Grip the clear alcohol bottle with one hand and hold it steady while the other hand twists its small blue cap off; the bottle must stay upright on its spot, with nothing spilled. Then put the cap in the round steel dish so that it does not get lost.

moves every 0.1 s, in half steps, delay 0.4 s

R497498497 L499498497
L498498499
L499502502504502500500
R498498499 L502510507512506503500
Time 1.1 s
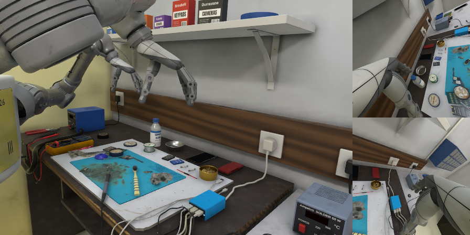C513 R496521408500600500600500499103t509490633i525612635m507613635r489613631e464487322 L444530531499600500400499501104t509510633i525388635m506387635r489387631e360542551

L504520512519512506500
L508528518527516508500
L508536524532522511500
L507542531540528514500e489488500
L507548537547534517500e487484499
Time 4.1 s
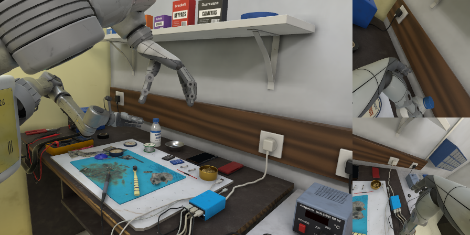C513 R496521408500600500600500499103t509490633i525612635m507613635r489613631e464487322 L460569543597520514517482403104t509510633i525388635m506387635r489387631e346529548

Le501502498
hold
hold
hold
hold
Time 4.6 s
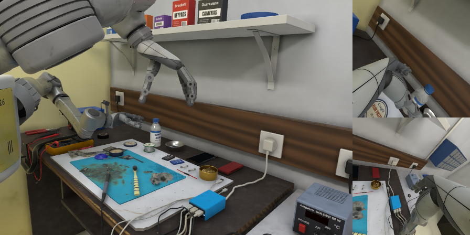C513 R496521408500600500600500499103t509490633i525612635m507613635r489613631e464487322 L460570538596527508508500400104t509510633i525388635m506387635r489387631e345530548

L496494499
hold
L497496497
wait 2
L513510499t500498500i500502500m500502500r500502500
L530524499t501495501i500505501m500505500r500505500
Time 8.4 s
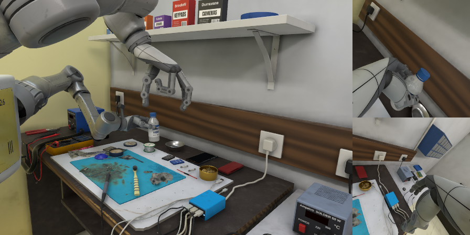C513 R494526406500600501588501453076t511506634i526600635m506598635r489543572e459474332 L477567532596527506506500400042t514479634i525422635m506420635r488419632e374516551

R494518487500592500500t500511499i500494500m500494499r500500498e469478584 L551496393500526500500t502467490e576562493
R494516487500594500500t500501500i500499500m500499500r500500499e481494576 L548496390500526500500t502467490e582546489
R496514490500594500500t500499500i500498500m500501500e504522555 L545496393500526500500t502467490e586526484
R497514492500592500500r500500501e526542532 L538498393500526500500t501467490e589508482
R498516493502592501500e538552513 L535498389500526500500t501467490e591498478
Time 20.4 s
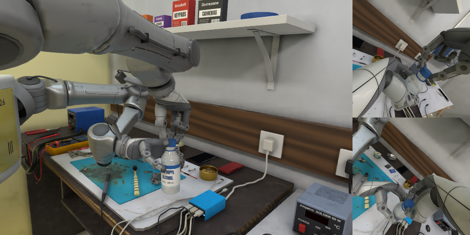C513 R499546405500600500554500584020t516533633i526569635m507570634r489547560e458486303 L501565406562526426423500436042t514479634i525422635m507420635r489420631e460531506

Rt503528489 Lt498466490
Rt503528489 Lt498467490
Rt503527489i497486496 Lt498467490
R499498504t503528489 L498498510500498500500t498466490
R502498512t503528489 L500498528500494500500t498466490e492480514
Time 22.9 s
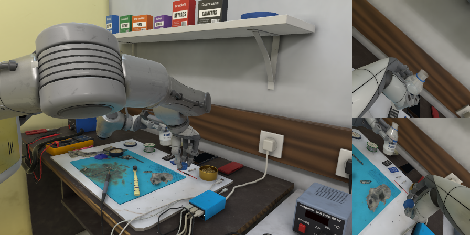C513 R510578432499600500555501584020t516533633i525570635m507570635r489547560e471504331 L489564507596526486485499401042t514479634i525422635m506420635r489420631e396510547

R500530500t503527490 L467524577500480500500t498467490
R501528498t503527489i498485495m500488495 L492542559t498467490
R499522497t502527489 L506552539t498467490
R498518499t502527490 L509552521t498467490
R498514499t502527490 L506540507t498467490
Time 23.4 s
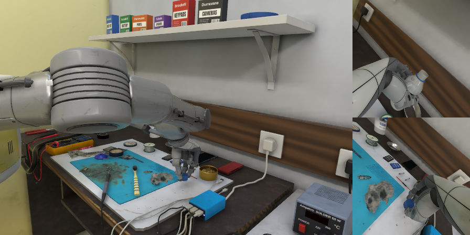C513 R510588434500600500555500584020t516533633i525570635m507570635r489547560e473510334 L476566534596526506507500400042t514479634i525422635m507420635r489420631e379505548

R499510497t502527490 L502532501t498467490
R497506497t502527490 L499520497t498467490
Rt503527489i497485495 Lt498467490
Rt503527489 Lt498467490
Rt503528489 L498500499t498467490
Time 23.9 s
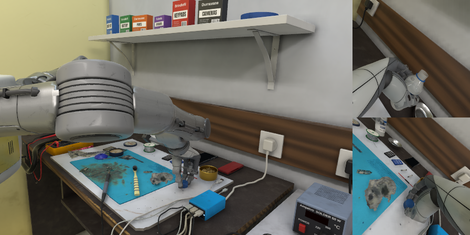C513 R511593434500600500555500584020t516533633i526570635m507570635r489547560e473513335 L478579540596526507508500400042t514479634i525422635m507420635r489420631e386510549

Rt503529489 Lt498467490
R498498499500500500500t503529488m500487495 L499498497t498467490
Rt503529488 Lt498467490
Rt503529488 Lt498467490
Rt503529488 Lt498467490r500504499
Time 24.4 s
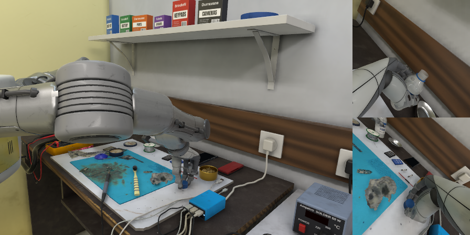C513 R510593434500600500555500584020t516533633i525570635m507570634r489547560e473513335 L478580540596526508508500400042t514479634i525422635m507420635r490420631e387510549

R499500497t501518494i498490497m499492497 Lt498479495i499510498m500508497r500503500
R499502497500498500500t500503500i500498500m500498500 L498500499500498500500t500496500i500502500m500501500r500501500
Rt500499500i500501500m500501500 Lt500501500i500499500m500499500r500499500
R497502497
R497502497500502500500t500500499i500501500m500501500 Lt500499500i500499500m500499500r500499500
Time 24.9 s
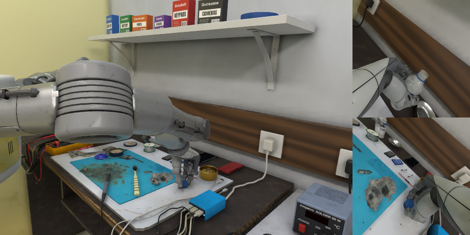C513 R510593434500600500555500584020t516533633i525570635m507570634r489547560e473513335 L478580540596526508508500400042t514479634i525422635m507420635r490419631e387510549

Ri500501500m500501500 Lt500500499i500499500r500499500
Rt500497500i500504500m500504500 Lt500503500i500496500m500496500r500496500
Rt499491500i500509500m500509500r500498504 Lt499506500i499492500m499492500r500492500
Rt498487500i500515500m500512500r500499505 Lt499509500i499490500m499490500r499490500
Rt498487501i499516500r500499506 Lt499509500i499490500m499490500r499490500
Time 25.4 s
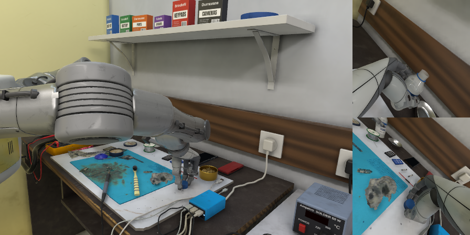C513 R510593434500600501555500584025t515530633i526571635m507572635r489547560e473514334 L478580540596526508509500400047t513482634i526420636m507418636r490418631e388511549

R498496499t499493501i499513500m500504501r500499506 L494496498500496500500t499505500m500495500r499494500
R498484499t500499501r500499505 L488496493500484506500r500498500
R498470499t500501500i500498500r500498504 L479496487497468514500
R499458497i501493500r500499503 L472494483493450523500
R498448495 L473494476489442532500
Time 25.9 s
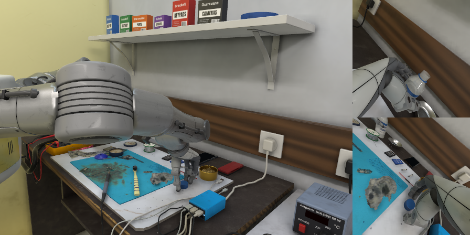C513 R510593434500600500555500584055t513516634i525590635m507584635r489545568e473513334 L478580540596527511511500401070t512492634i525407636m506406636r489405631e388511549

R496438490 L481492473482442546500
R495432481500502500500 L492492471470446555500
R492428467500506500500i500499500 L499490470460452557500
R489436452500512500500 L504490467454454557500
R488446439500518500500e478444457 L511490461448456555500
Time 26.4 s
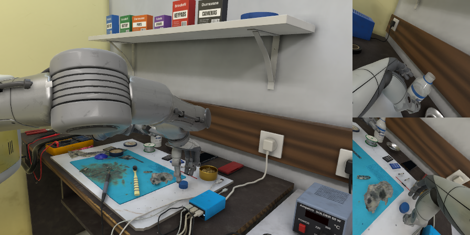C513 R510582433500600500555500584050t513518634i526584635m507584636r489543571e472508332 L472580537576550542549499413070t512492634i525406636m507406636r489405631e400512547

R487458430499524502500e473440455 L521490448447454546500
R485466425499524502500 L528488423453448533500e588482457
R485474423497524501500 L533488399464442520500e598488448
R486476421497522501500 L540486383474442511500e600482438
R484476421500522500500 L542488377483444506500e596482432
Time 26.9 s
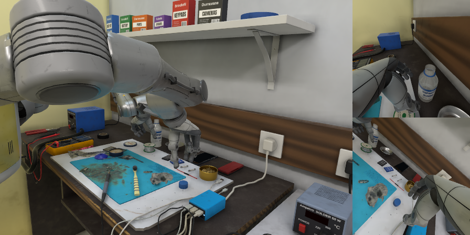C513 R508567421500600501565499576050t513518634i526584635m507584636r489543572e467493321 L471581528525591533580500441070t512492634i525406636m507406636r489405631e414506541

R484476421500522500500 L545488376486442503500e587490433
R484476421499524502500 L549492377487438501500e576500438
R483474422497522501500 L552498379487434499500e569508441
R483476422497522501500 L554500379488430497500e560512446
R485476425500522500500 L554502379489426496500e550520455
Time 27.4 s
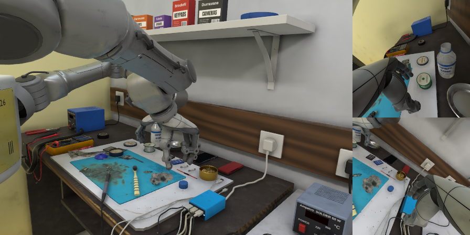C513 R504561401500600501579499561050t513518634i526584635m507584636r489543572e457482307 L481579499502598518599500488070t512492634i525406636m507406636r489405631e437501526

R485480429500520500500 L556500380490426494500
R487480435497518501500 L555502382491426494500
R489482442497516501500 L552502385491428494500
R489484451499516502500 L549504393492432493500e522502472
R491486458500514500500 L543500403493440491500e516494476
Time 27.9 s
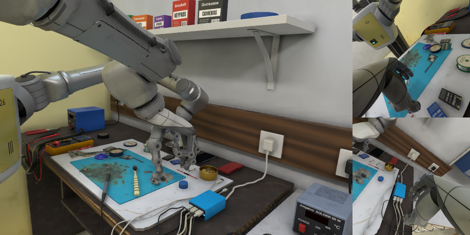C513 R501555381501600501590499544050t513518634i526584635m507584636r489543572e446476293 L495580468496600509588500548070t512492634i525406636m507406636r489405631e451504514

R491488464498510499500 L537498418493450491500e514498480
R492490471498508499500 L528500434494460493500e511498483
R495492479499506502500 L520500454496470494500
R497494486500504500500 L514498471497480497500
L506498485
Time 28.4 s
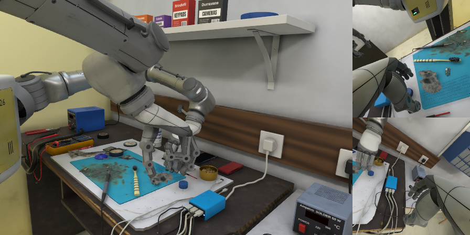C513 R499552368500600501595499532050t513518634i526584635m507584636r489543572e439474285 L507581441498600502549499587070t512492634i525406636m507406636r489405631e456504507

R496498499
hold
hold
hold
hold
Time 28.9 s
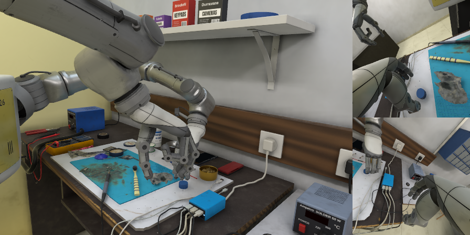C513 R498551365500600501596499529050t513518634i526584635m507584636r489543572e437474282 L510581434499600500535500594070t512492634i525406636m507406636r489405631e457503505

L499500502
hold
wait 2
L497514501t501496500i500502500m500503500r500503500
L497532503t501493500i500505500m500506500r500506500
L499542504t502490500i500508500m500509500r500509500
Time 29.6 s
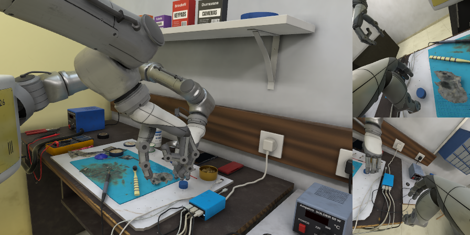C513 R498551365500600500596499529050t513518634i526584635m507584636r489543572e437474282 L511581434499600500535500594070t512492634i525406636m507406636r489405631e457504505

L499542502t502489501i500510500m500511500r500511500
L497534501t502489501i500511500m500511500r500511500e510516491
L497522501t502491500i500511500m500512500r500511500e507510492
L498510499t502491500i500512500m500511500r500511500
Lt502490500i500511500m500506500r500510500
Lt501497500i500506500m500506500r500505500
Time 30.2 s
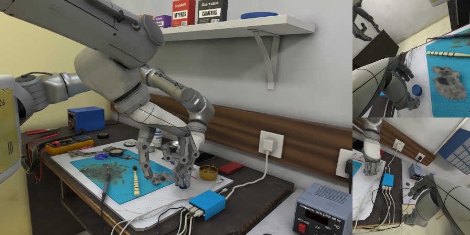C513 R498551365500600500596500529050t513518634i526584635m507584636r489543572e437474282 L511591435499600500535500594045t514479635i525417636m507419636r489418631e459509505

Lt501496500i500504500m500504500r500504500
Lt501491497i499507498m500503499r500505500
Lt502480494i499511497m500504498
Lt502481494i499510496
Lt501483496i499511497m500506498r500502500
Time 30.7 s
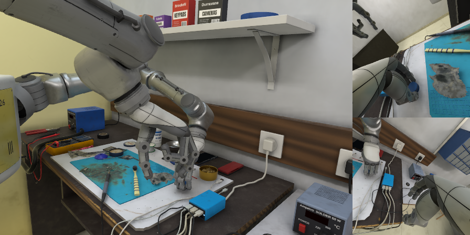C513 R498551365500600500596499529050t513518634i526584635m507584636r489543572e437474282 L511593435499600500535500594025t515471635i525429636m507429636r489430631e459509505

Lt501486496r500502500
Lt501486496
L497494501501498498500t501487496i499510497
L497472501501488498500t501488496m500505498
L498446506500474500500t501488497i499509497
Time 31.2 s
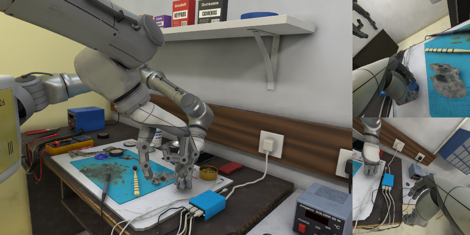C513 R498551365500600500596499529050t513518634i526584635m507584636r489543572e437474282 L511593435499600500535500594022t516468634i525430636m507430636r489435631e459509505

L495426524498456499500t501488497i498508498m500504499e457446537
L490424546498442499500t501486497i498508498e436434552
L487442566498432499500t501483495i498510497m500505498e423436558
L485466576497428501500t501482495i499512496e421444553
L485488587498426499500t501483495e420448546
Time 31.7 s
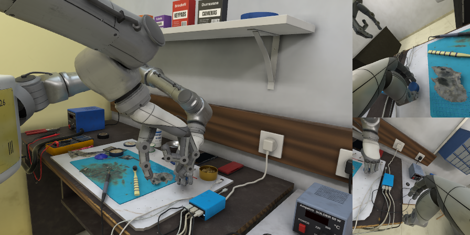C513 R498551365500600501596500529050t513518634i526584635m507584636r489543572e437474282 L510584437500600500518500598022t515469634i526431636m507431635r489437631e453502510

L485496593500426500500t501484495e421446536
L483498597500428500500t501484495i498511497e427450527
L483498597501430498500t501484495i498510497e431458522
L484500590501434498500t501483495i498511497e434484530
L482502579498440499500t501483495e435526550
